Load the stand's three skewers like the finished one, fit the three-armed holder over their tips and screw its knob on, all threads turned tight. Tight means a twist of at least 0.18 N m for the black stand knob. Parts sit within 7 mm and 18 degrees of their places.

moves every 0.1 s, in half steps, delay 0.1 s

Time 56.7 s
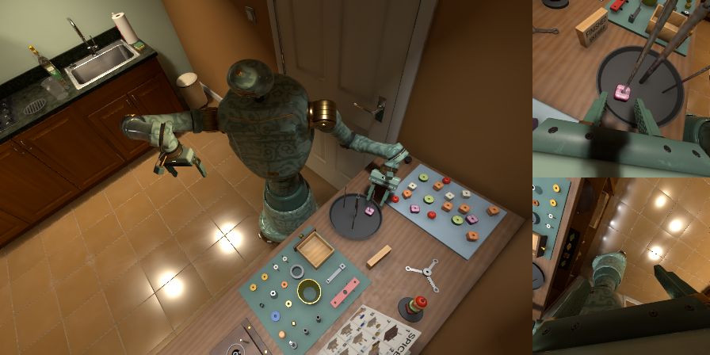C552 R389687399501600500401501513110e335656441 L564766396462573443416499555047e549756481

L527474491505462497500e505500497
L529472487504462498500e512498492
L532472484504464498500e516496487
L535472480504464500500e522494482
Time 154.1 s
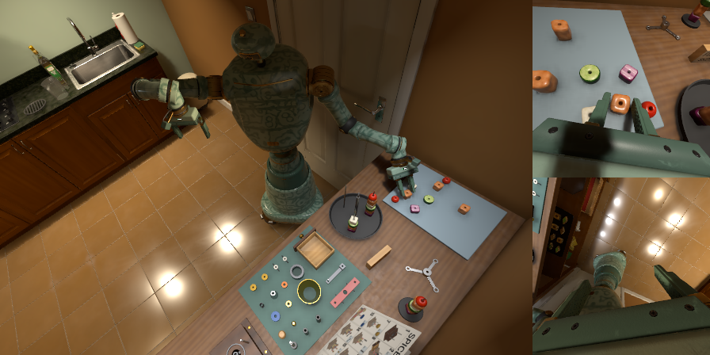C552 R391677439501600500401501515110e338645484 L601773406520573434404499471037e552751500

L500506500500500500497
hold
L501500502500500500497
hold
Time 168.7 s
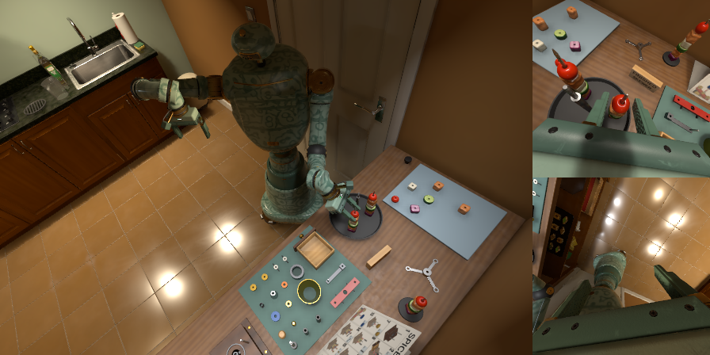C552 R391677439501600500401501515110e338645484 L538746372561572467451502413042e509743453

hold
hold
L488484508
L477464516
L473440518501506502500
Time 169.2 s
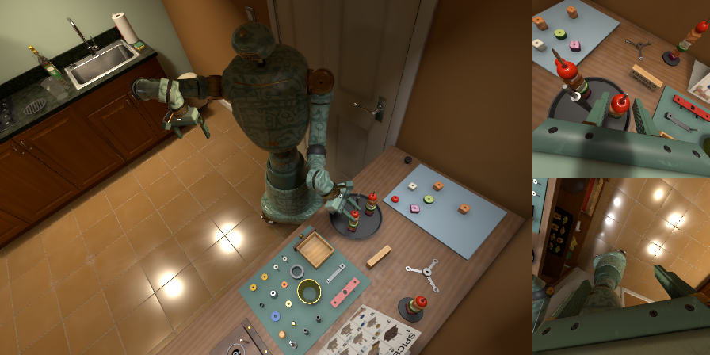C552 R391677438501600500401501515110e338645484 L538746373561572467451502413042e508742453

L484426513502512504500
L519428502503522505500
L558442491503530505503e538488469
L586468488502536504500e571500480
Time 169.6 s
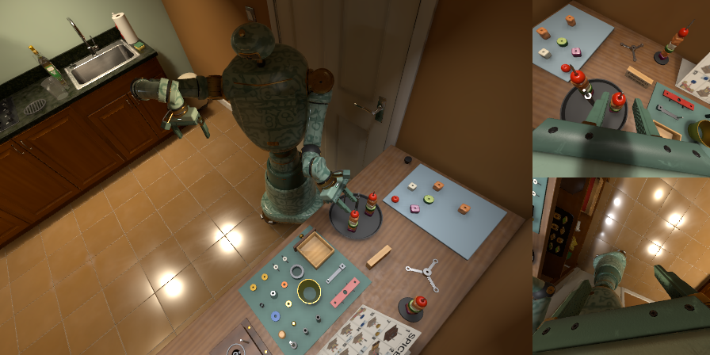C552 R391677439501600500401501515110e338645484 L534734375558573464446501416042e503739450

L597492489501538502500e586512497
L600514494498538501500e593520516
L598528499497536499500e599526531
L593538507496536497500e600526546
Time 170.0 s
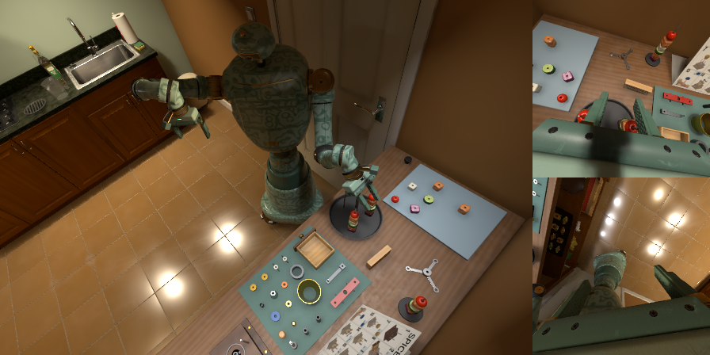C552 R391677438501600500401501515110e338645484 L552729373544576452426501433045e519740448

L592546509496536497500e600524557
L588552514497536499500e596518566
L583556518497534499500
L576560522497534499500
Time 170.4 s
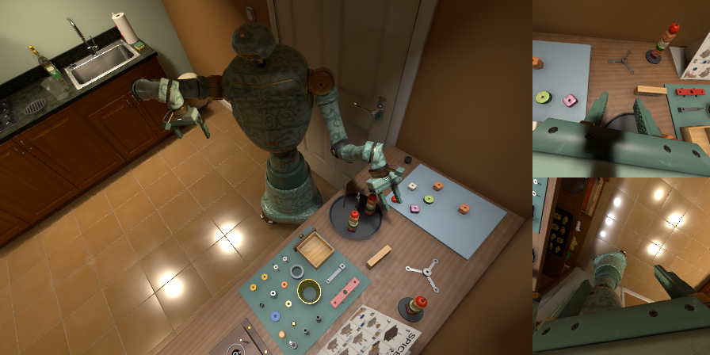C552 R391677439501600500401501515110e338645484 L574740374528574439410500457045e540745459

L573564526497536499500
L572566531497536499500
L569568535497536499500
L561568536497534499500
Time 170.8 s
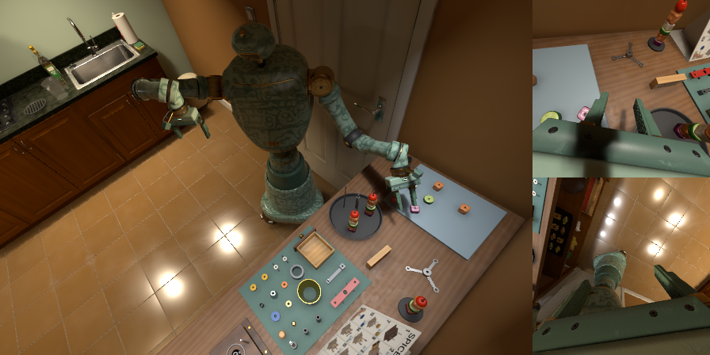C552 R391677439501600500401501515110e338645484 L590753379512573433402499482045e555745474

L554564535499532498500e531490531
L541550528500526500500e522490516
L527536522500518500500
L513518513
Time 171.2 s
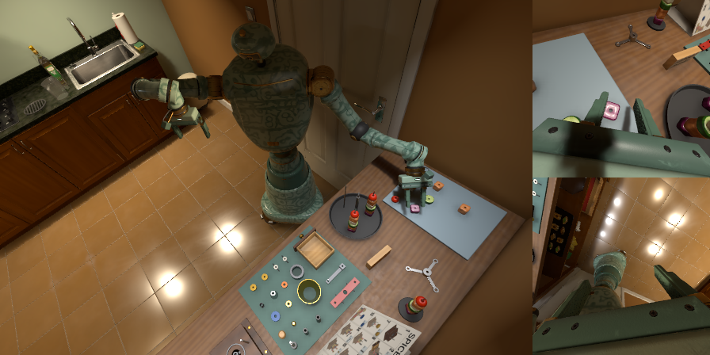C552 R391677439501600500401501515110e338645484 L601766386496572431400498504045e562743481

hold
L500502500502502499500
hold
L500500500500500500500
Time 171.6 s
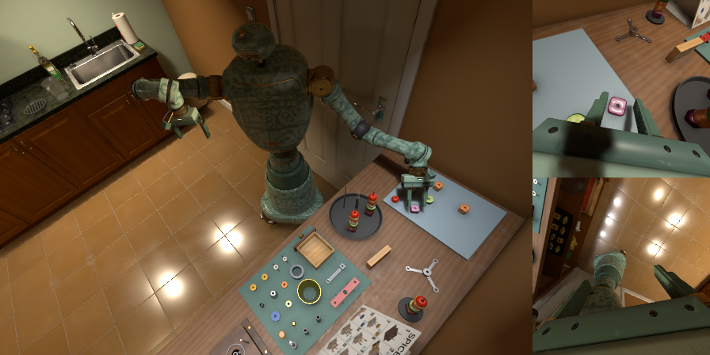C552 R391677439501600500401501515110e338645484 L603769388493572431400499508045e564743481

hold
hold
hold
hold
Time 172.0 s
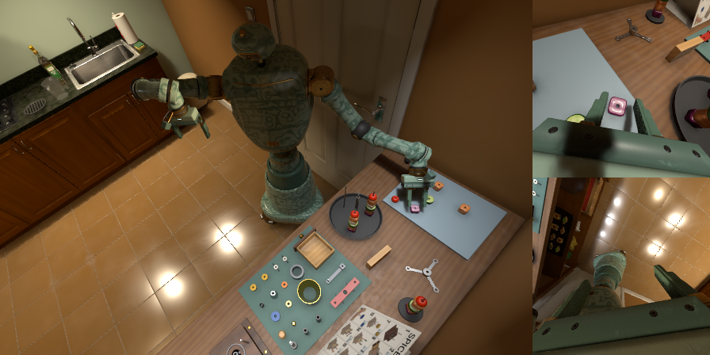C552 R391677439501600500401501515110e338645484 L603769388493572431400499508045e564743481

hold
L497500499
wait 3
L503510501
L504520503
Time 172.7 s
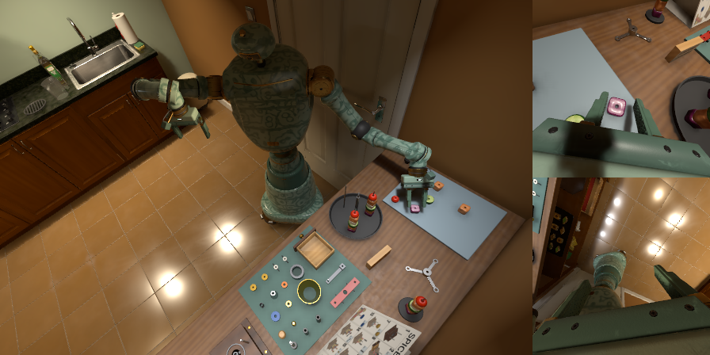C552 R391677439501600500401501515110e338645484 L602769387493572431400499508045e563743481

L502526504
L501526502
L500524500
L500520500500498500497
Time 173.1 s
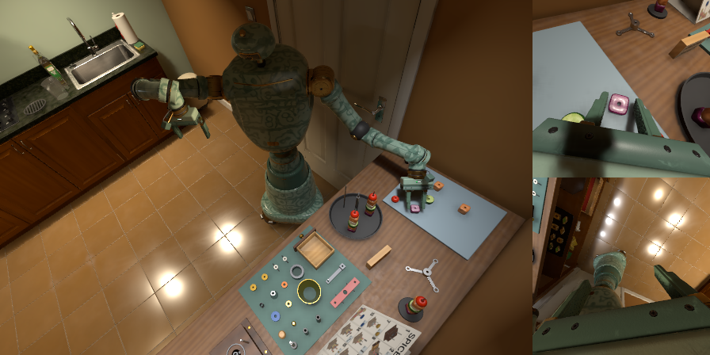C552 R391677439501600500401501515110e338645484 L603774388493572431400498509045e562744481

L500512500500500500496
L500506500
L500502500500500500497
L501500502
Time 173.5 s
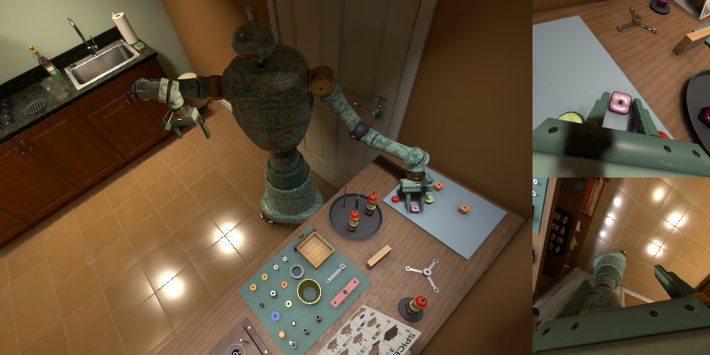C552 R391677439501600500401501515110e338645484 L603777388493572431400498509041e562744481

L501498502500500500497
hold
L500500500500500500497
hold
hold
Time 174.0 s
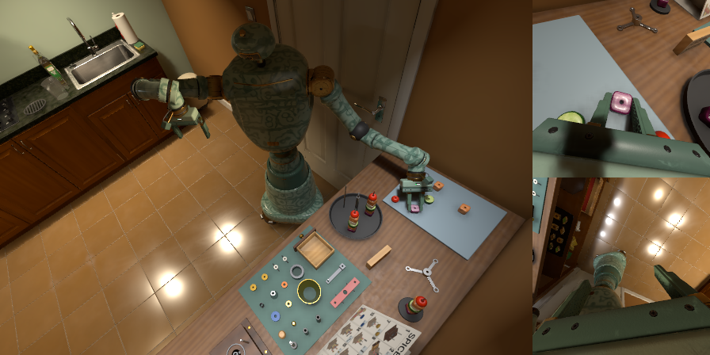C552 R391677439501600500401501515110e338645484 L603777388493572431400498508033e562744481

L498476501500500500497
L496450500
L480422501502502499500e512492501
L463408503504506500500e516490501
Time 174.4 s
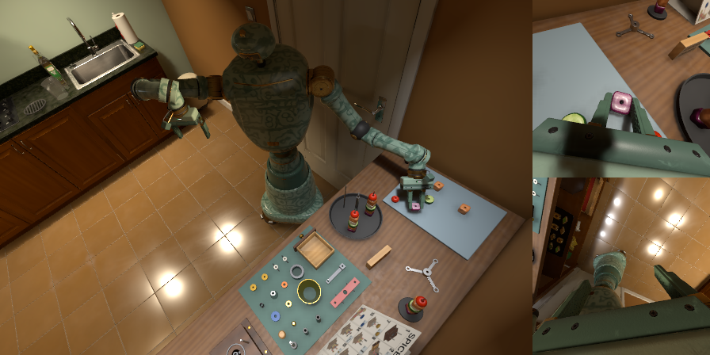C552 R391677439501600500401501515110e338645484 L602770388493573431400499508032e563743482

L443404502506508499500e521486501
L428410503509510500500e524482499
L419412503507512501500e526480498
L413414506506516499500e531474495
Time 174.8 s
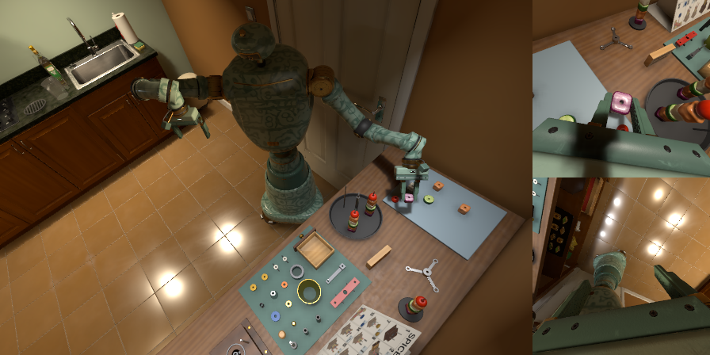C552 R391677439501600500401501515110e338645484 L590751388491576435401499513032e566741482

L410418508504518500500e533470494
L407424511503520501500e535468494
L399432518499522503500e529472496
L394442520497524504500e521480496
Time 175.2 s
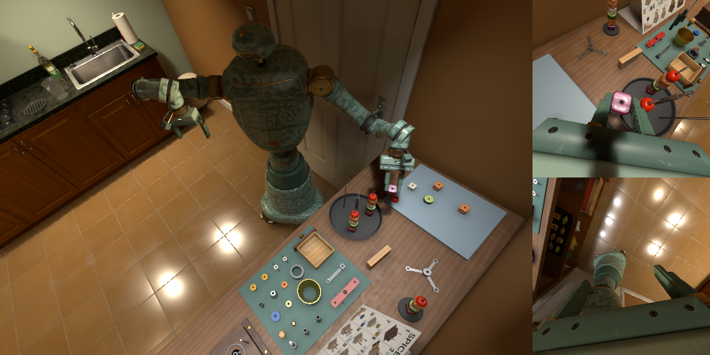C552 R391677439501600500401501515110e338645484 L575736389485577438403499523032e573735481

L387458524493528504500e508492498
L382474528493532504500e496506500
L382492528494532505500e484516499
L391502524494528505500e479520497
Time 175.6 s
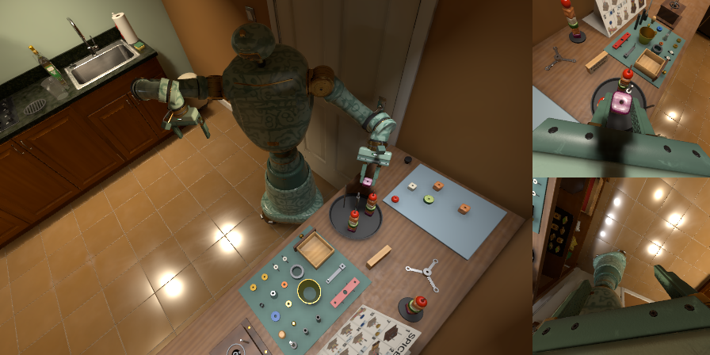C552 R391678439501600500401501515110e338645484 L552727394472574439409499541032e575733481

L414506517496522504500e479518495
L438506511499516503500e486512494
L468502507
hold
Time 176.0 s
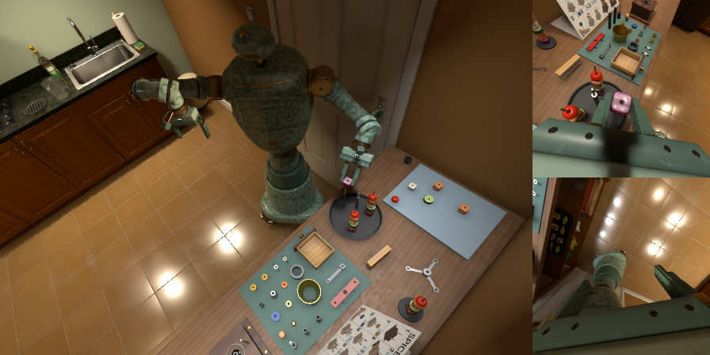C552 R391677439501600500401501515110e338645484 L534728397462572442416499554032e571736480

hold
L500500500
hold
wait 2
L503508501
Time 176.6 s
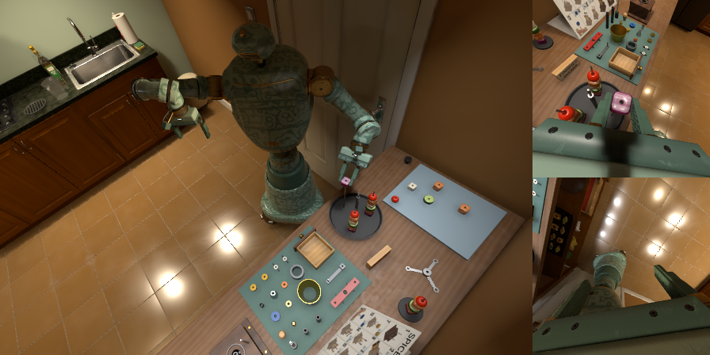C552 R391677439501600500401501515110e338645484 L532728398461572443417498555032e571736479

L505518502
L504524503497500499500
L503526501
L501532502
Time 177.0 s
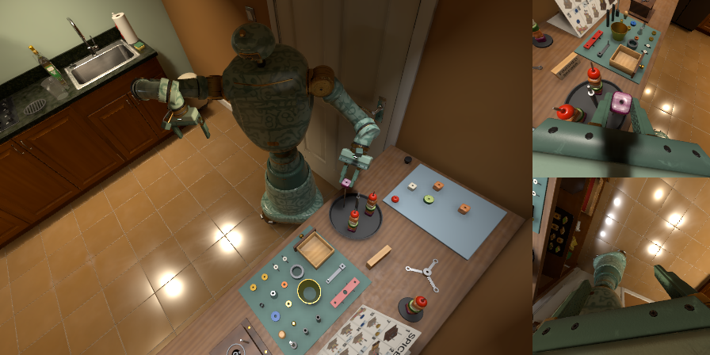C552 R391677439501600500401501515110e338645484 L533731398461572443417499555032e569739482

L500540500e467526519
L500560500e451536527
L500578500e439542535
L501590502e435542540
